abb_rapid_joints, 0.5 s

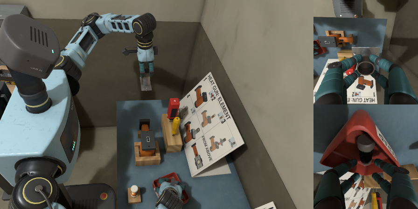R joints 64 56 -89 107 83 -39 -112, 473 -98 44, 23 57 -79, -93 37 0, 36, tips 18 -26 131, 19 26 131, -19 23 130, -19 -23 130. L joints 114 73 -85 119 107 -108 -40, 389 293 329, 9 0 -100, -2 100 0, 14, tips 19 15 130, 19 -15 130, -19 -15 130, -19 15 130. Torso joints 735. Base. Camera 291 -455 946, 14 66 -73, 99 -12 9
T_ROB_R: MoveAbsJ [64.1,55.6,-89.1,107.5,83.1,-38.7,-112.0], vmax, fine, tool0;
T_ROB_R: g_MoveTo 36.2;
T_ROB_R: Set_thumb [18.3,-26.0,130.7];
T_ROB_R: Set_index [18.6,26.4,130.8];
T_ROB_R: Set_middle [-18.6,22.7,130.0];
T_ROB_R: Set_ring [-18.6,-22.6,130.1];
T_ROB_L: MoveAbsJ [114.3,72.9,-84.6,118.6,107.0,-107.9,-40.1], vmax, fine, tool0;
T_ROB_L: g_MoveTo 14.0;
T_ROB_L: Set_thumb [19.0,15.0,129.9];
T_ROB_L: Set_index [18.6,-15.2,129.9];
T_ROB_L: Set_middle [-18.6,-14.7,130.1];
T_ROB_L: Set_ring [-18.6,14.8,130.1];
Set_torso [735.4];
Set_base [0.0,0.0,0.0];

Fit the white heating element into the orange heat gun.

T_ROB_R: MoveAbsJ [69.4,55.0,-87.8,110.4,82.5,-47.8,-106.0], vmax, fine, tool0;
T_ROB_R: g_MoveTo 42.9;
T_ROB_R: Set_thumb [18.3,-29.8,130.7];
T_ROB_R: Set_index [18.6,30.1,130.8];
T_ROB_R: Set_middle [-18.6,30.1,130.6];
T_ROB_R: Set_ring [-18.6,-30.2,131.0];
T_ROB_L: g_MoveTo 0.0;
T_ROB_L: Set_thumb [18.9,5.1,125.8];
T_ROB_L: Set_index [18.6,-0.1,123.8];
T_ROB_L: Set_middle [-18.6,1.3,123.1];
T_ROB_L: Set_ring [-18.6,-1.2,123.2];
Set_base [-0.1,-0.1,0.0];
